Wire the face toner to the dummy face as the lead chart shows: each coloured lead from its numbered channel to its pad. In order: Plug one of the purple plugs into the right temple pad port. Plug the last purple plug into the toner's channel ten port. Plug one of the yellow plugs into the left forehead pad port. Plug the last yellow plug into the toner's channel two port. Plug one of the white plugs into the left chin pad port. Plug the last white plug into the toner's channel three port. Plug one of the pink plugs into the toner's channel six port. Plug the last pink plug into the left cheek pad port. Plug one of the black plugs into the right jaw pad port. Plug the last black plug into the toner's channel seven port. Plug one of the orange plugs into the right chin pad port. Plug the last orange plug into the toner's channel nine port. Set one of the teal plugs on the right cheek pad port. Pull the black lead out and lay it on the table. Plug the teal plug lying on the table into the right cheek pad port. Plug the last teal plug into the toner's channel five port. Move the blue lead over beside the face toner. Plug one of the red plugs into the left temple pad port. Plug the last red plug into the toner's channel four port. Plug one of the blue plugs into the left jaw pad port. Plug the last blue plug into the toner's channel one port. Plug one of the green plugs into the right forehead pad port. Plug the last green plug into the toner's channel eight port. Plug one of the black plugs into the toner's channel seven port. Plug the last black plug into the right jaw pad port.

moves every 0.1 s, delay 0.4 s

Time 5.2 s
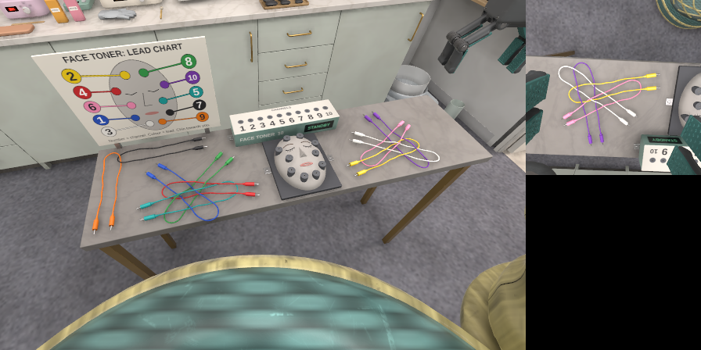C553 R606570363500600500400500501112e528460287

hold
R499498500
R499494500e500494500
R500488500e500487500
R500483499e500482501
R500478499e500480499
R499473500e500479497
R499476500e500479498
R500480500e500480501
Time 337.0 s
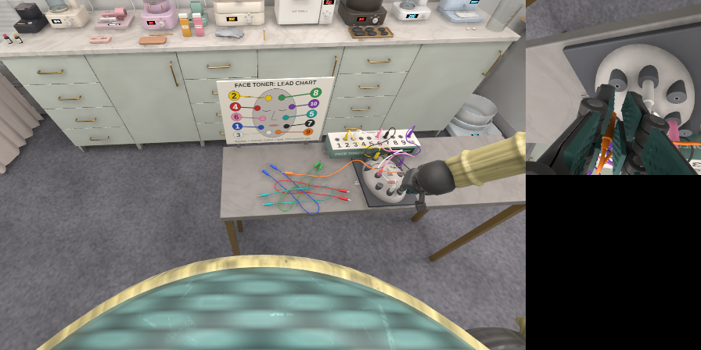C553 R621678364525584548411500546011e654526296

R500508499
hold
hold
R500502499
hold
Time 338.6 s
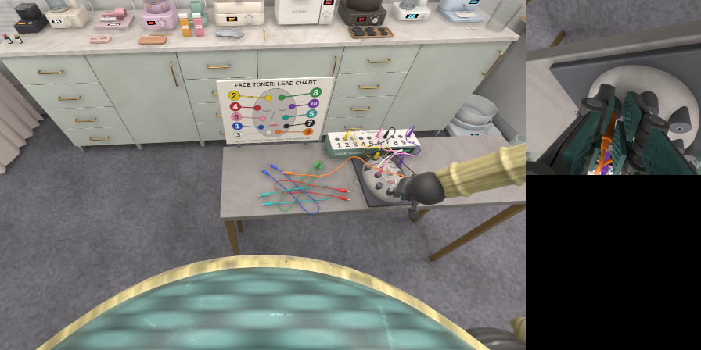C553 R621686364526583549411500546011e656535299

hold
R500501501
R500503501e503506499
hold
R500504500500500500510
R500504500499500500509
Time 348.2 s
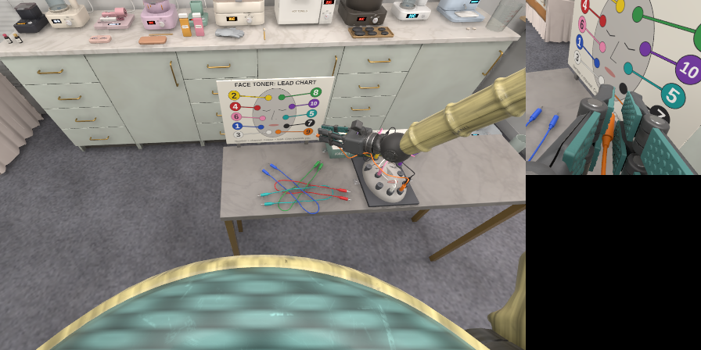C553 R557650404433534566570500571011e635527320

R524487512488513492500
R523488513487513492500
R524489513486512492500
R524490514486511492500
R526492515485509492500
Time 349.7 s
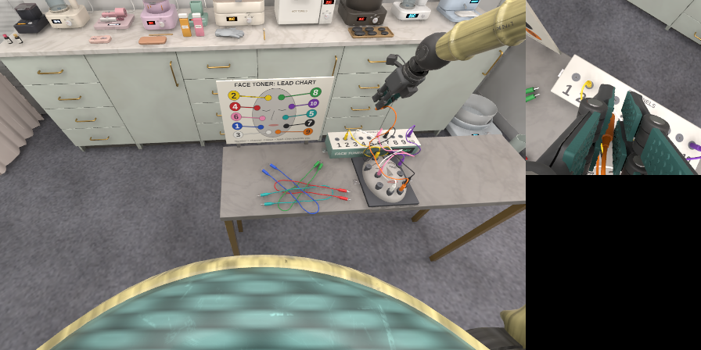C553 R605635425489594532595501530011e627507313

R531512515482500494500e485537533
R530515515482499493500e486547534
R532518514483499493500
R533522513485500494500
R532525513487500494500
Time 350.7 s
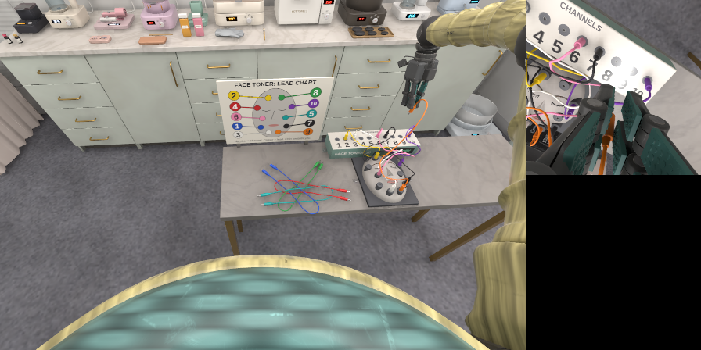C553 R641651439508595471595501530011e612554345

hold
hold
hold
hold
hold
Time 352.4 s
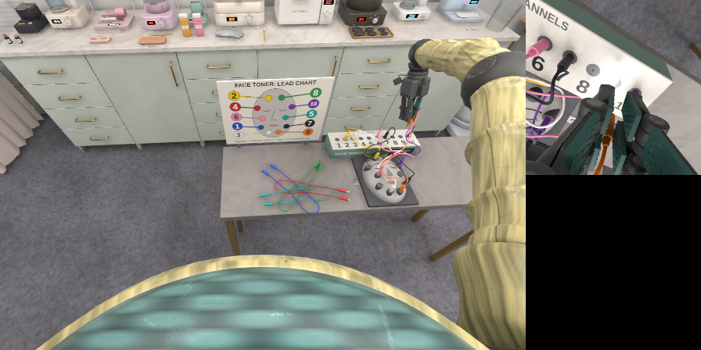C553 R645670440510594468595500530011e609577350

R499508500
R500507500
R500504499
hold
R500502499
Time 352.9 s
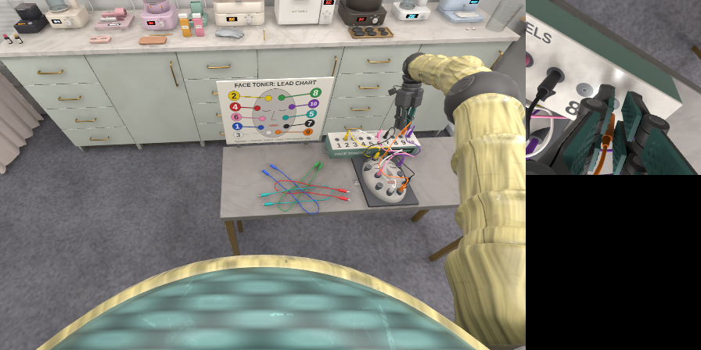C553 R645679440510594468595500530011e607583350

hold
hold
hold
R500505499
R500509500
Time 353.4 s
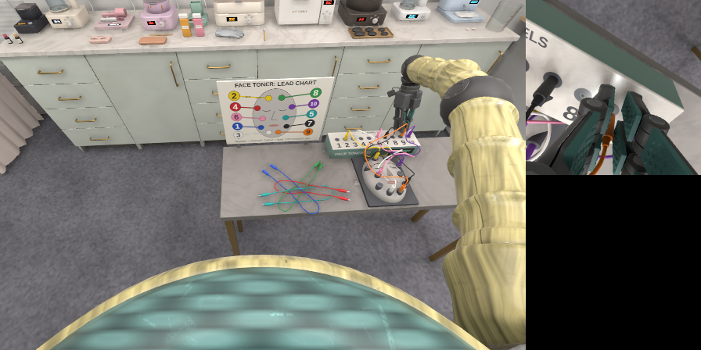C553 R645680441510594469595500530011e607584350

R500511500
R499511501
hold
R500509500
R501502499
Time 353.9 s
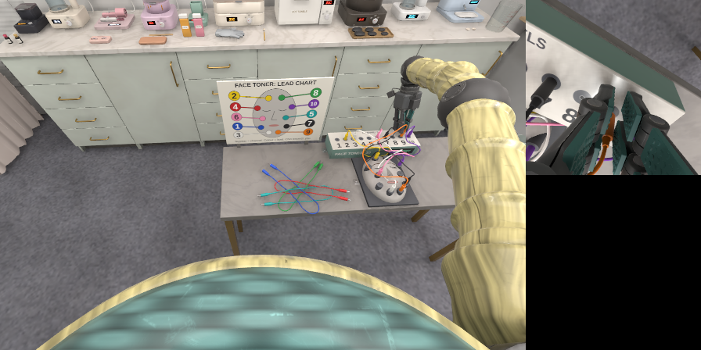C553 R645681441510594468595500530011e606588351

R501499499
hold
hold
R501501499
R501503499
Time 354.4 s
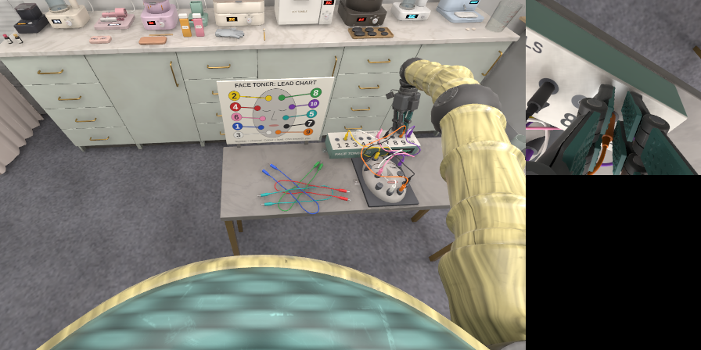C553 R645682441510594468595500530011e605588351

hold
R501504499500500500510
R501504499500500500509
hold
R500500500
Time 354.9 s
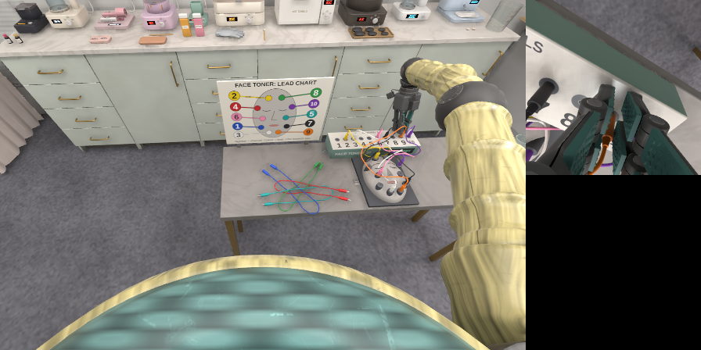C553 R645682441510594468595500530011e606588351

R499498501
R498484504
R496469506501500500524
R489460502502500501500e520457492
R482459496504500501500e530446487
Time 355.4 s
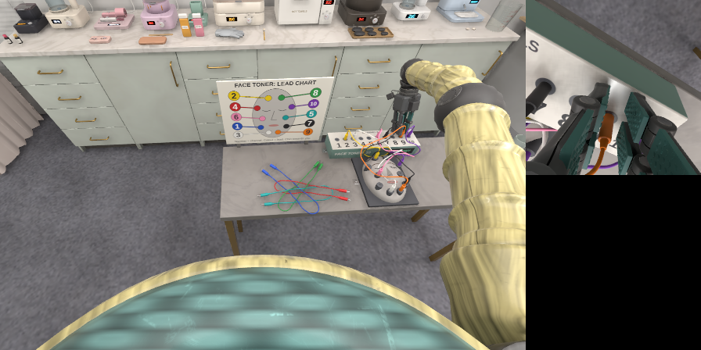C553 R645683440510594468595500530020e606588350

R478463492507500502500
R474470489510500503500
R471476486511500504500
R469478483514500506500
R467480481517500507500
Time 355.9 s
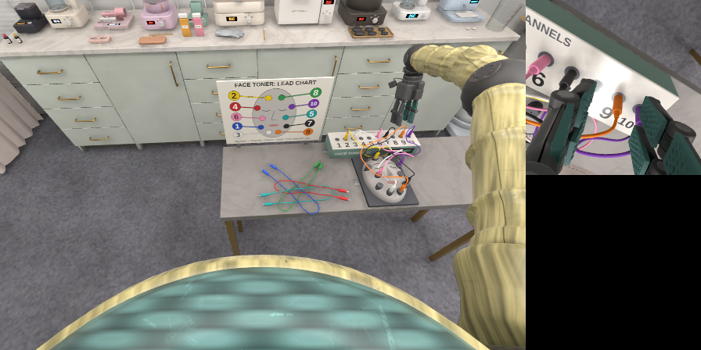C553 R640666441509596473595499530044e616564345

R466483479518500507500
R465486479518501507500e528469463
R465490479518501507500
R465492479518500507500
R466494478517500507500
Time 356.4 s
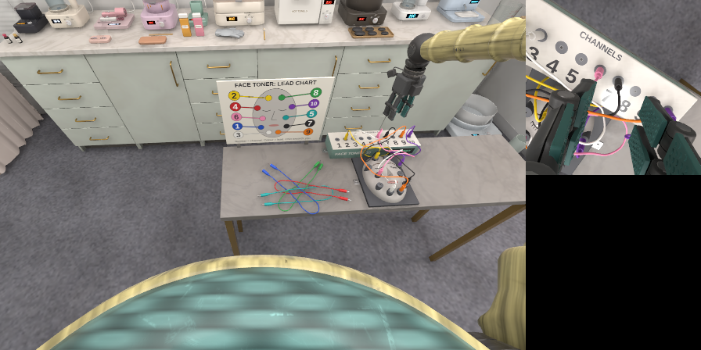C553 R623654433501600500595499530044e635539325

R467495479517500506500
R471497482514500505500
R476499486511500505500
R481500489510500504500
R483500488509499503500
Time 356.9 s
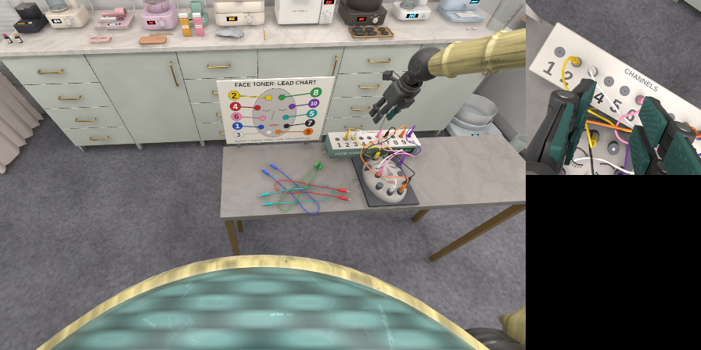C553 R604649422491594533596499529044e643525310

R484500488507499503500
R485502490506499503500e522517489
R488502492506499503500e537534482
R489501493506499502500e540541480
R488500493506498502500
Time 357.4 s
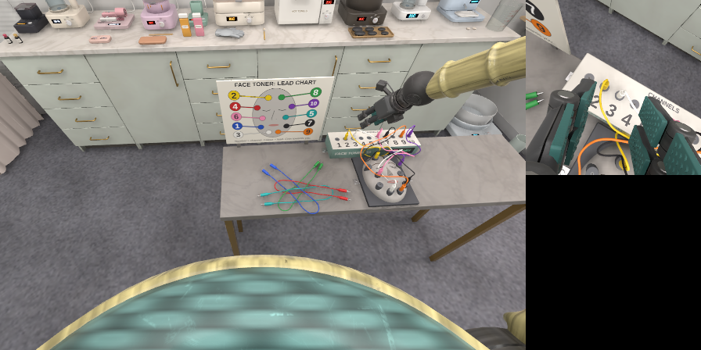C553 R593649415484585551595499530044e636514310

R481500490509496504500
R474502484513493505500
R474503482515491506500
R477503482514489507500
R478504484512488507500
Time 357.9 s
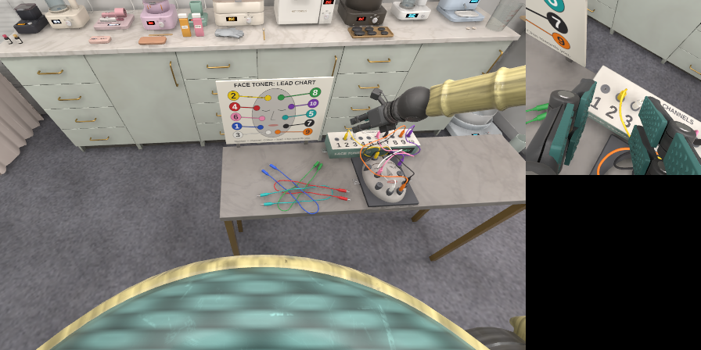C553 R585650411479577560594500533044e656535298

R478504487511488507500
R479504487510488507500
R483504489508489506500
R487504490506490505500
R487505491506491505500
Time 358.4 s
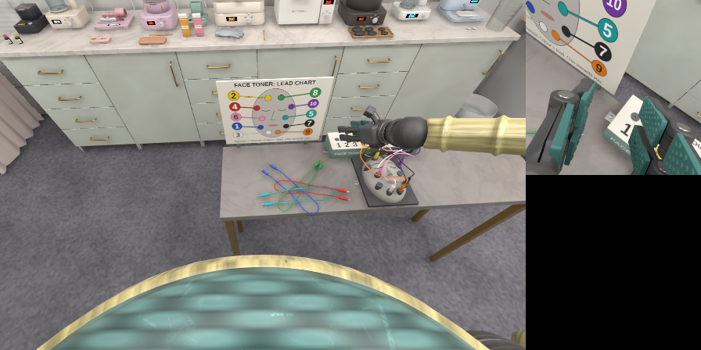C553 R571652402460558571587500549044e669564285

R484505492505491505500
R484505491504490505500
R483504491504489505500
R482506490504489504500
R478509488504486504500
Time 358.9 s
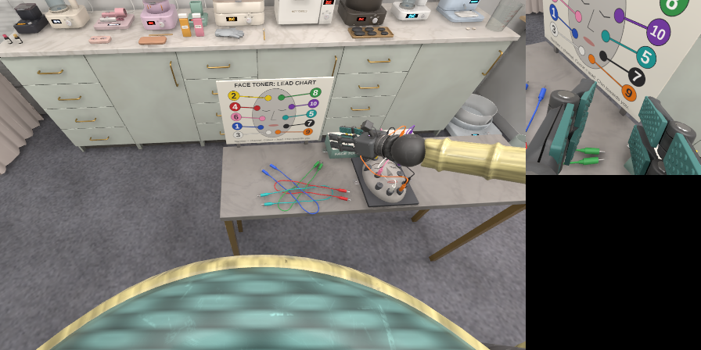C553 R563654397442544569577500564044e673579280

R472510486503483504500
R469512485502481503500
R469512486501481501500
R469513485500481500500
R469514486500481500500
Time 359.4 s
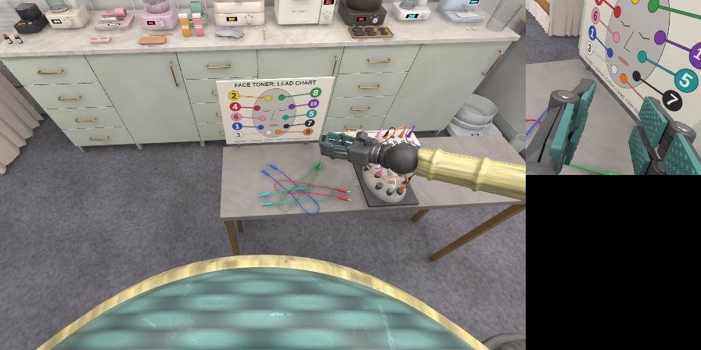C553 R553658391425535556560500580044e672592280

R469516487500480500500e482509531
R469517487499480500500
R470519487499481500500
R470520488500481500500
R468524487500482500500
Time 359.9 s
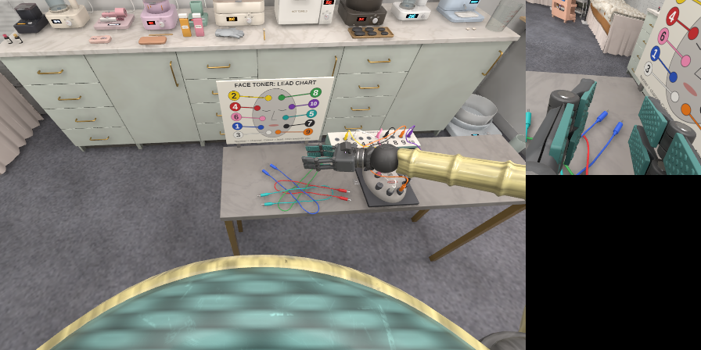C553 R536665384409533526528500596044e665595295

R467528486500484500500
R470531487500488500500e473519526
R476529490500493500500e479520517
R484524493500497499500e485517510
R490518497
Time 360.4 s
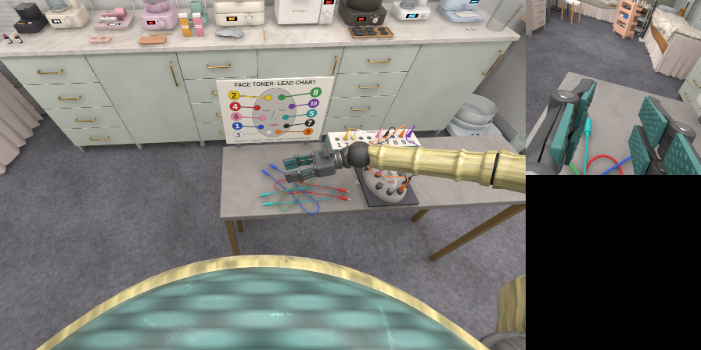C553 R519677377406532493492500600044e651601313

R495509499
hold
hold
hold
R500500500
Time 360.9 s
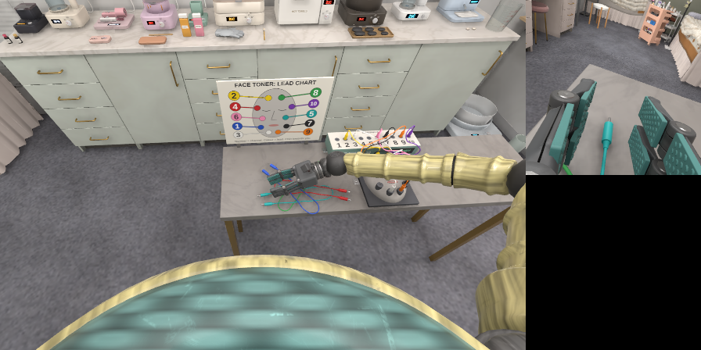C553 R509690373407533483483501598044e643610319

hold
R501500500
hold
R500500500
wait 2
R492508500500499500482
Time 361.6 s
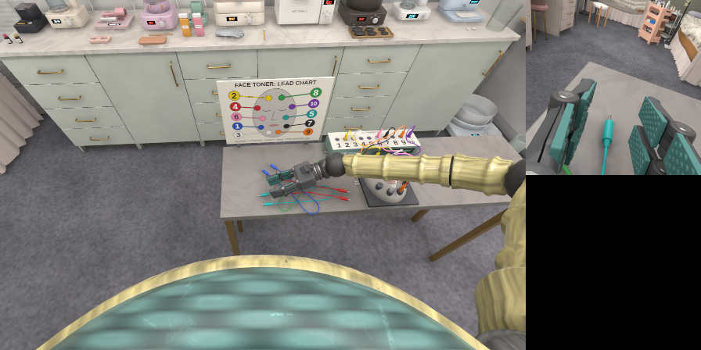C553 R510690373407533484483501599044e644609319

R486515500
R486516500500499500500
R491511501
R496506500
hold
R499501500
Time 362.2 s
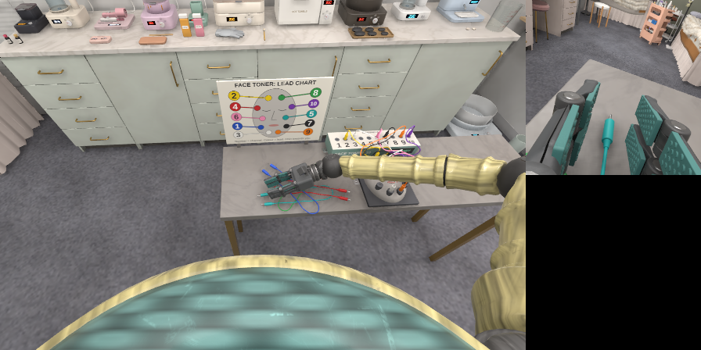C553 R506694373407533482482501598026e639613321

R499500500500500500485
hold
hold
hold
R500501500
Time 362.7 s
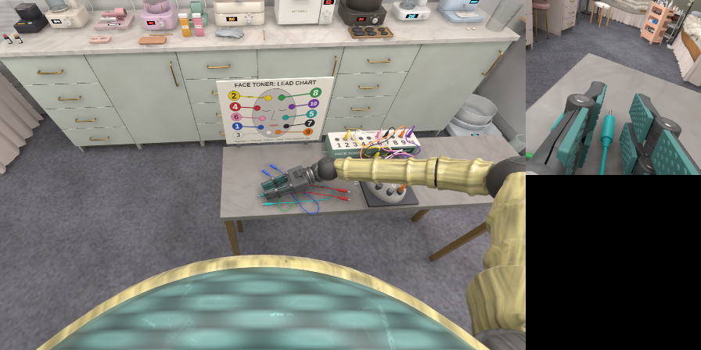C553 R504697374407533482481500598026e638614322

R500504500
R499506500
R499505500
R499503500500500500494
R499503500500500500494
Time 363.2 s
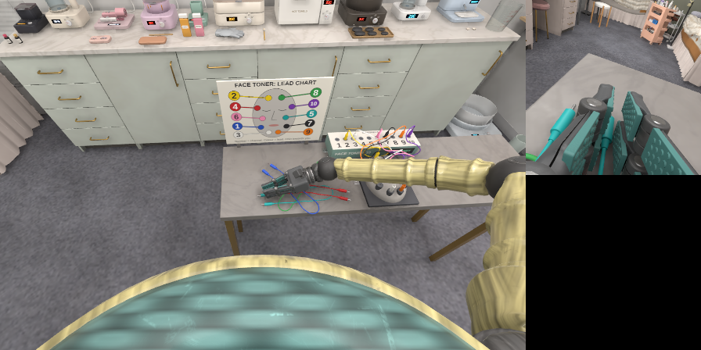C553 R504697374407533482481500598012e638614322

R499503500500500499494
hold
hold
hold
hold
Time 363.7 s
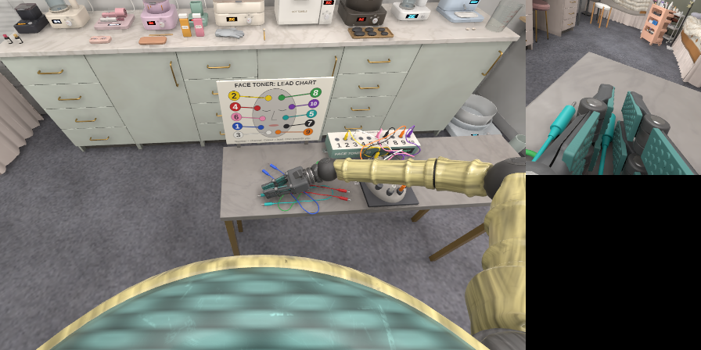C553 R504698374407532482481500598011e638615323

hold
R502491500
R506476501e510485497
R509460504500500499500e514475496
R511452504501499497500e514465498
R512449506501499494500
